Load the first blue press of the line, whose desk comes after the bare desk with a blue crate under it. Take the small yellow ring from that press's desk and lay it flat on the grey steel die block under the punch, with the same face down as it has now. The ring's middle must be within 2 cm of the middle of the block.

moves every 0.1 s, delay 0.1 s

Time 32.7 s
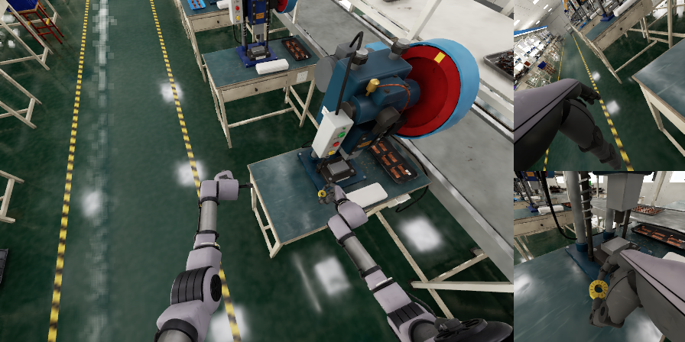C561 R576713340452583529560507580017t515524608i523568609m505545563r488543556l472540551e595652227 L468710347500600500536500407096t515512623i526395624m505394625r484394622l460398603e466635246

R546499531501519501500
R545501531501518501500
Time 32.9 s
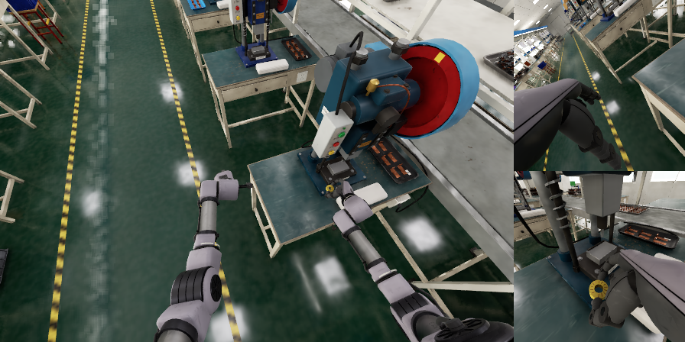C561 R586712347455582535570507571017t515524608i523568609m505545563r488543556l472540551e598651232 L469710347500600500536500407096t515512623i526395624m505394625r484394622l460398603e466635246

R541502530501517501500
R532502524501513500500
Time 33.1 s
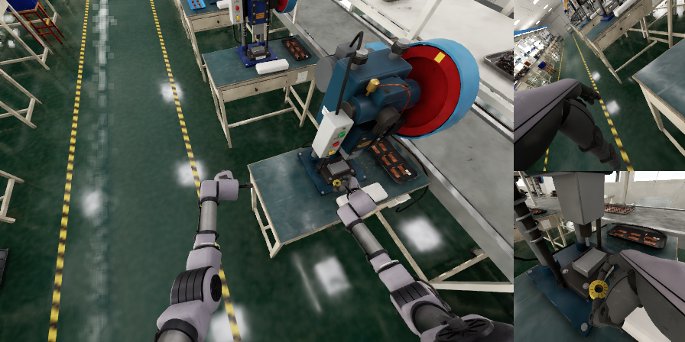C561 R595713354459581541578508562017t515524608i523568609m505545563r488543556l472540551e599650238 L468710347500600500536500407096t515512623i526395624m505394625r484394622l460398603e466635246

R522503517501509500500
R513503510500506500500
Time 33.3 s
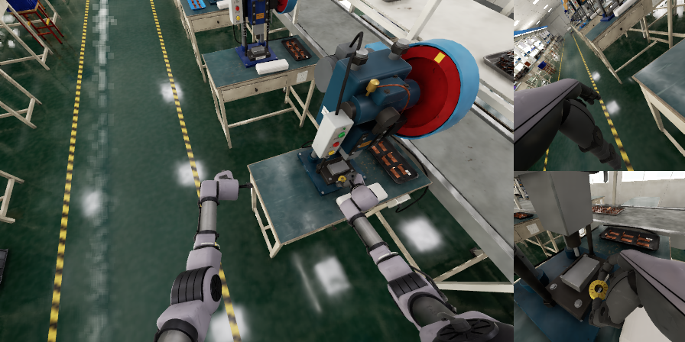C561 R602713359463581546584508554017t515524608i523568609m505545563r488543556l472540551e598649245 L468710347500600500536500407096t515512623i526395624m505394625r484394622l460398603e466635246

R507502506t502509497i499491497
R503500503t502508498i499492498l500501499
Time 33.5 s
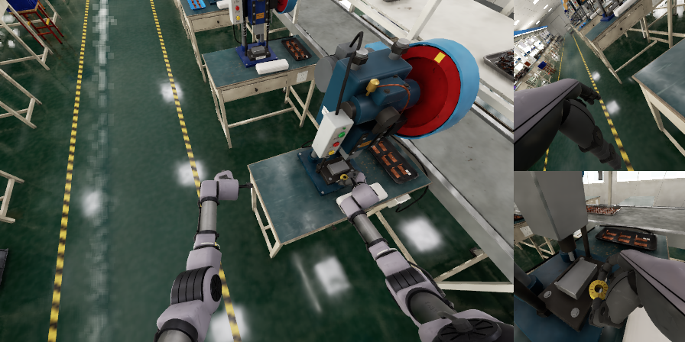C561 R604713361464581546585508552017t515524608i523568609m505545563r488543556l472540551e598649247 L468710347500600500536500407096t515512623i526395624m505394625r484394622l460398603e466635246

Rt502505499i499495499
Rt502504499
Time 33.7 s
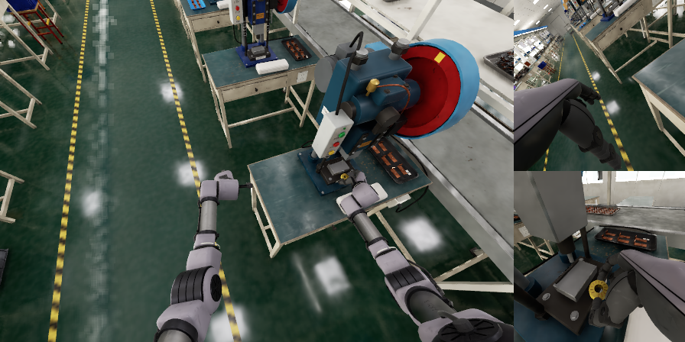C561 R604713361464581547585508552017t515524608i523569610m505545563r488543556l472540551e598648248 L468710347500600500536500407096t515512623i526395624m505394625r484394622l460398603e466635246

Rl500500501
R500501504m500500501
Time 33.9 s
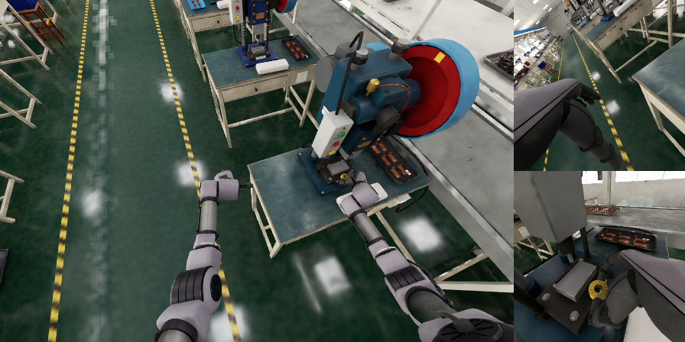C561 R604713361464581546585508552018t516524609i523569610m505545563r488543556l472541550e598648248 L468710347500600500536500407096t515512623i526395624m505394625r484394622l460398603e466635246

R499501515
R498501525
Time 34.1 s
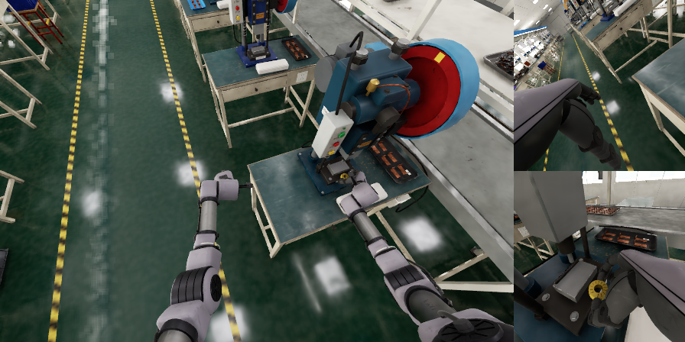C561 R604714363464581546585508552018t516523609i523569610m505545563r488543556l472541551e596648250 L469710347500600500536500407096t515512623i526395624m505394625r484394622l460398603e466635246

R497502531r500500501
R497504528t501507498i499493497
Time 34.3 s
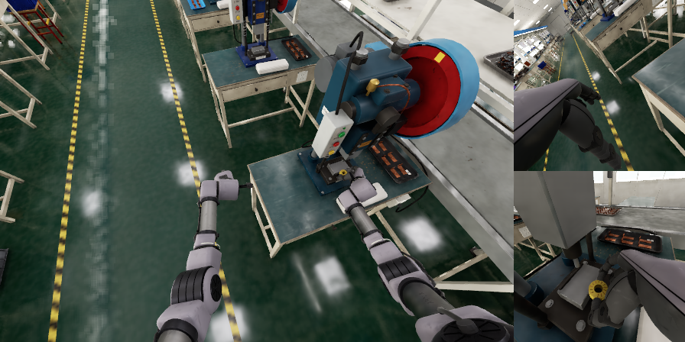C561 R604714368464581547585508552018t516523609i523569610m505545564r488543556l472541551e594648253 L468710347500600500536500407096t515512623i526395624m505394625r484394622l460398603e466635246

R498504521500501500500t501508498m500500499
R499504514t501509497i499492496r500500499
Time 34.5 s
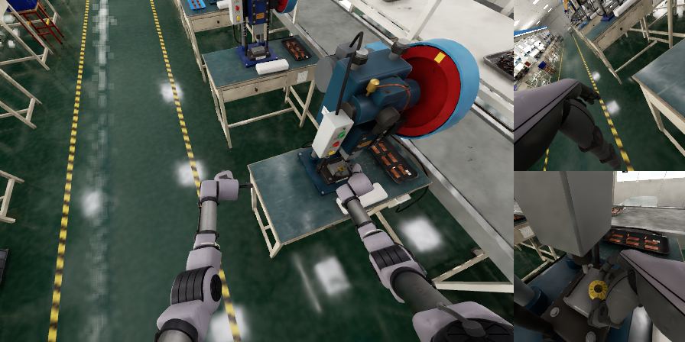C561 R603715374464581547585508552018t516524608i523568610m505545563r488543557l472541551e588646263 L468710347500600500536500407096t515512623i526395624m505394625r484394622l460398603e466635246

R500504509t501508498i499492497l500500499
R500503506t501504498i499495498
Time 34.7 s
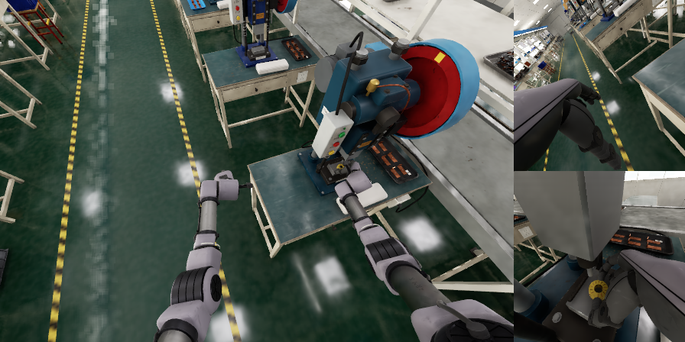C561 R603716376464581547585508551018t515524608i523568610m505545563r488543556l472541551e587646265 L468710347500600500536500407096t515512623i526395624m505394625r484394622l460398603e466635246

hold
Rt501505499r500500501
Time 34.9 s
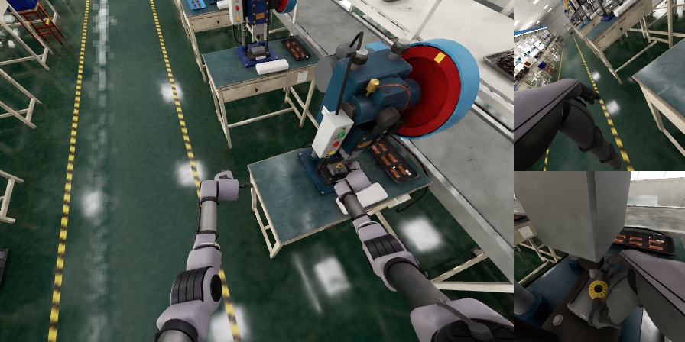C561 R603716377464581547585508551018t515523608i523568610m505545563r488543556l472541551e586645267 L468710347500600500536500407096t515512623i526395624m505394625r484394622l460398603e466635246

Rm500500501l500499501
hold
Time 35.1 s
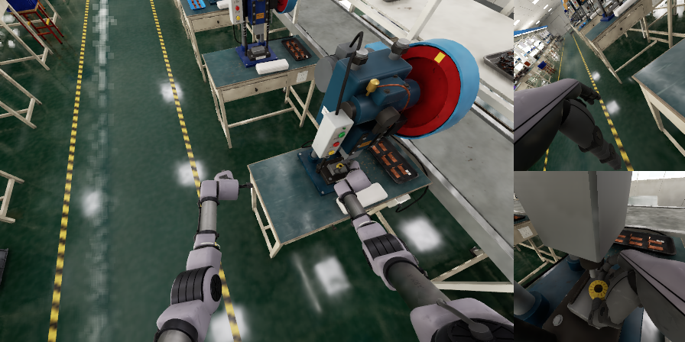C561 R603716377464581547585508551018t515523608i523568610m505545563r488543556l472540551e585645268 L469710347500600500536500407096t515512623i526395624m505394625r484394622l460398603e466635246

Rt501503499i500497499
Rt500501500i500499500m500500499l500501499
Rt500499500i500501500m500500499r500500499
hold
Rt500499500i500501500
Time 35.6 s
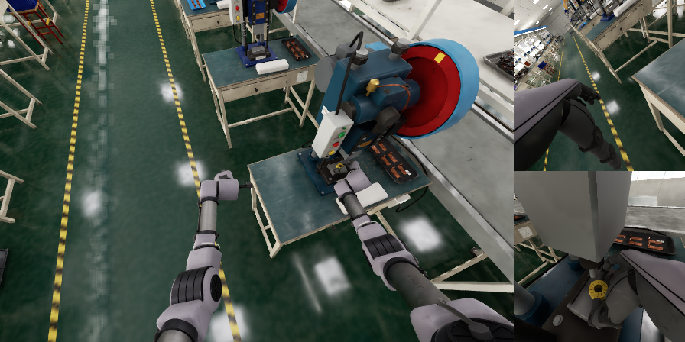C561 R603716377464581547585508551020t515522609i523570610m505545563r488543556l472541550e586645267 L468710347500600500536500407096t515512623i526395624m505394625r484394622l460398603e466635246

Rt500499500i500501500
Rt500496501i500503500
Rt500496500
Rt500496500
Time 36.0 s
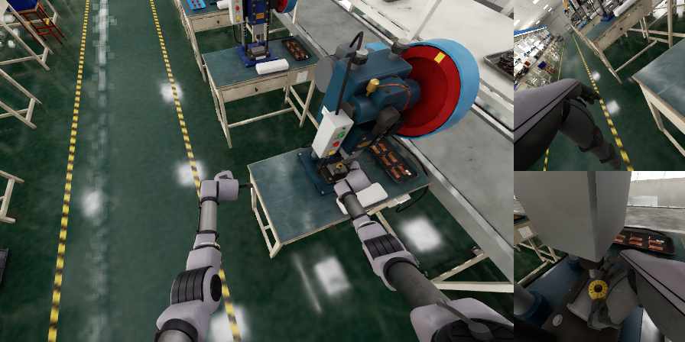C561 R603716377464581547585508551022t515521609i523571610m505545563r488543556l472541550e586645267 L468710347500600500536500407096t515512623i526395624m505394625r484394622l460398603e466635246

Rt500498499
R502500498t500500499
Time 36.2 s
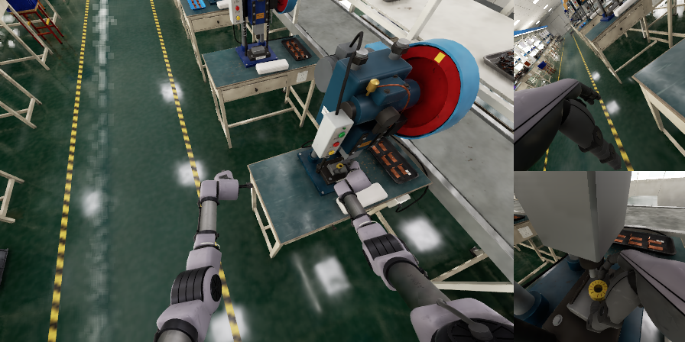C561 R603716377464581547585508551026t515518609i523573610m505545563r488543556l472541550e586645267 L468710347500600500536500407096t515512623i526395624m505394625r484394622l460398603e466635246

R508497492t500502500m500499504r500499504l500498503
R516495483m500499506r500497506l501497505
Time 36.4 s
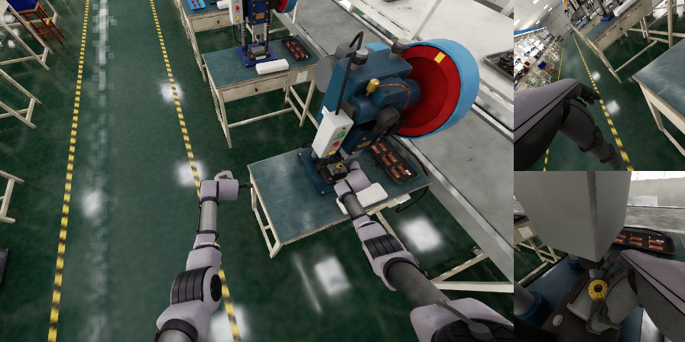C561 R604716377464581547585508551026t515518608i523573610m505545563r488543556l472541550e587646266 L468710347500600500536500407096t515512623i526395624m505394625r484394622l460398603e466635246

R523491471m500500506r500497507l501498506
R521489462500499500500m500500506r500499505l500499505
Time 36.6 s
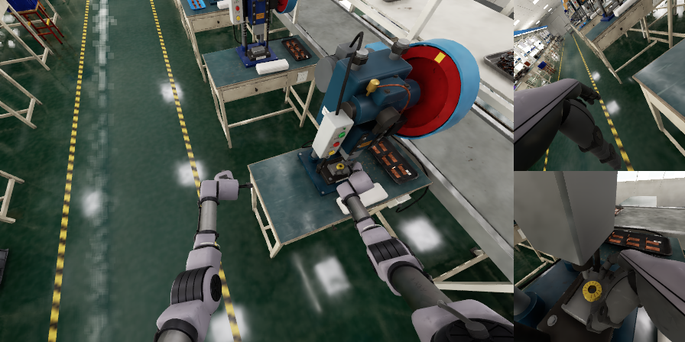C561 R606715374464581547586508551025t515519608i523573610m505544566r488541559l473539553e590646263 L468710347500600500536500407096t515512623i526395624m505394625r484394622l460398603e466635246

R511489455m500499505r500500504l500500504
R499491455m500499504
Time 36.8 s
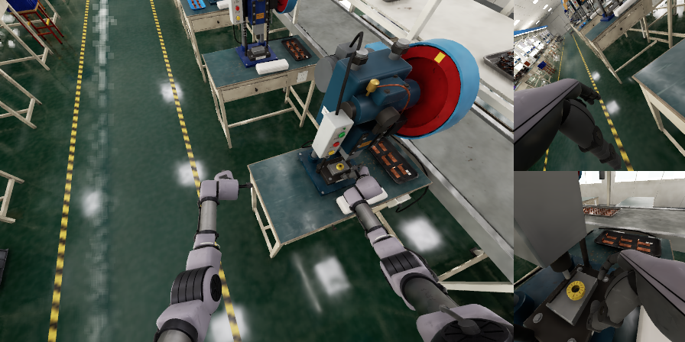C561 R611713366465581547585508551024t515519608i523573610m505544570r489540563l473538557e598646254 L469710347500600500536500407096t515512623i526395624m505394625r484394622l460398603e466635246

R490493460r500500502
R487495470
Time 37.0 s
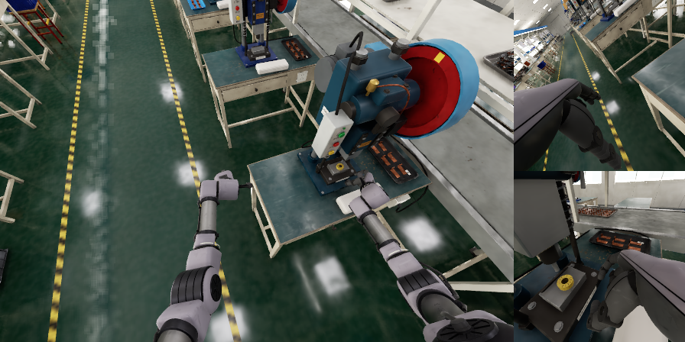C561 R611711357464581547585508552024t515519608i523573610m505543573r489540565l473538559e605646243 L469710347500600500536500407096t515512623i526395624m505394625r484394622l460398603e466635246

R489497479
R493498487
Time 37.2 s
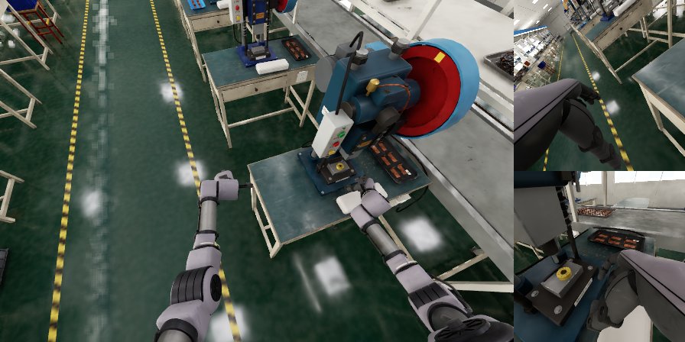C561 R609709350465581547585508552024t515519608i523573610m505543574r489540566l473538559e608645236 L468710347500600500536500407096t515512623i526395624m505394625r484394622l460398603e466635246

hold
R499500499
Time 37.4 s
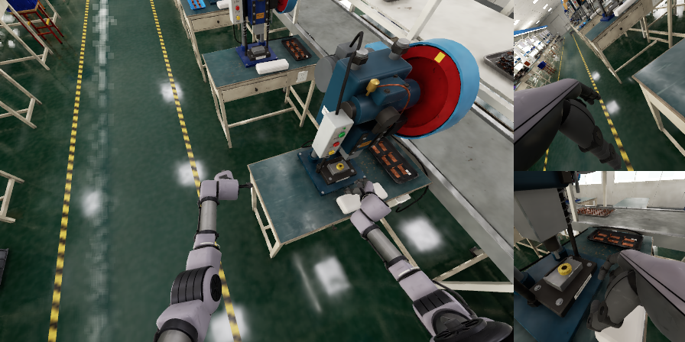C561 R607709346464581547585508552024t515519608i523573610m505543574r489540566l473538559e609644233 L468710347500600500536500407096t515512623i526395624m505394625r484394622l460398603e466635246

hold
hold
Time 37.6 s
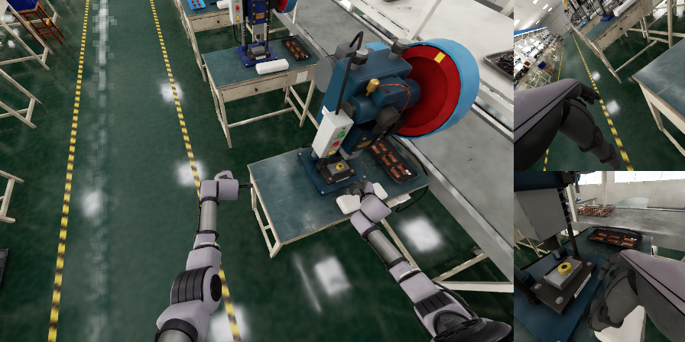C561 R607709346464581547585508552024t515519608i523573610m505543574r489540566l473538559e609645233 L468710347500600500536500407096t515512623i526395624m505394625r484394622l460398603e466635246

hold
hold
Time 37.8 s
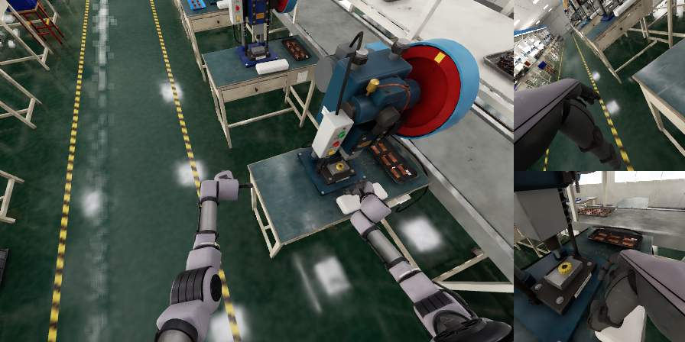C561 R607709346464581547585508552024t515519608i523573610m505543574r489540566l473538559e609645233 L468710347500600500536500407096t515512623i526395624m505394625r484394622l460398603e466635246

hold
hold
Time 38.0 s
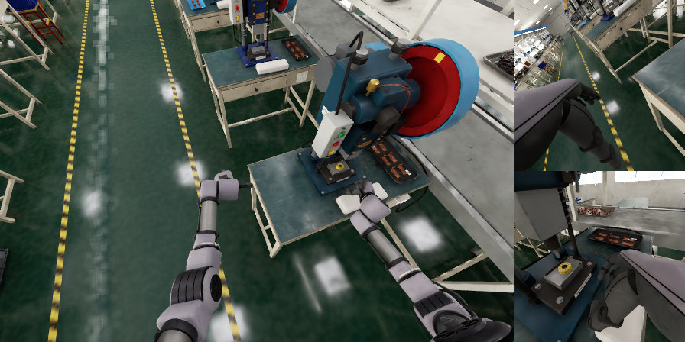C561 R607709346464581547585508552024t515519608i523573610m505543574r489540566l473538559e609645233 L468710347500600500536500407096t515512623i526395624m505394625r484394622l460398603e466635246

hold
hold
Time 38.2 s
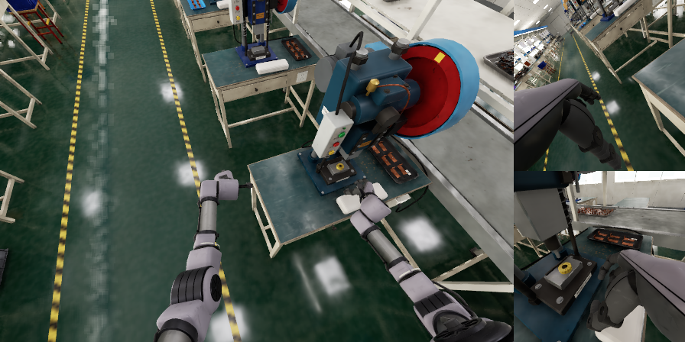C561 R607709347464581547585508552024t515519608i523573610m505543574r489540566l473538559e609645233 L468710347500600500536500407096t515512623i526395624m505394625r484394622l460398603e466635246

hold
hold
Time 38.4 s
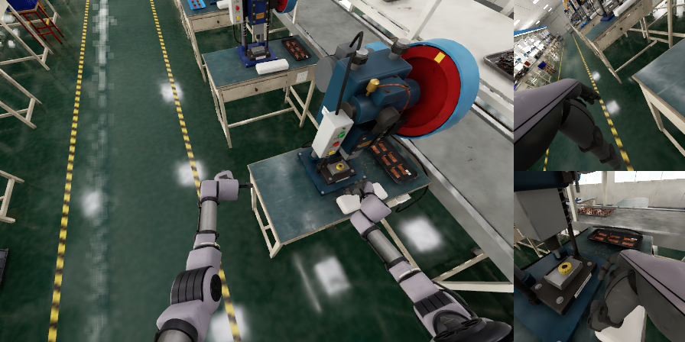C561 R607709347464581547585508552024t515519608i523573610m505543574r489540566l473538559e609645233 L468710347500600500536500407096t515512623i526395624m505394625r484394622l460398603e466635246

done
